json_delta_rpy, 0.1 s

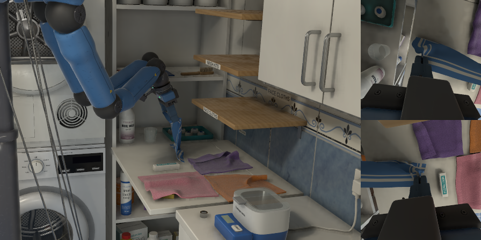R 547 112 186, 38 0 -93, 0 -100 0, 2. L 578 316 182, 33 0 -95, 0 -100 0, 2. Base. Camera -122 -1687 677, 35 90 -25, 94 -35 3

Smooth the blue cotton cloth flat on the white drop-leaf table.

{"right": {"position": {"x": -7.7, "y": -0.3, "z": -6.5}, "rotation": {"roll": 0.0, "pitch": 0.6, "yaw": 0.0}, "grip": 0.00}, "left": {"position": {"x": -9.9, "y": -0.2, "z": -5.8}, "rotation": {"roll": -0.2, "pitch": 0.7, "yaw": 0.0}, "grip": 0.01}}
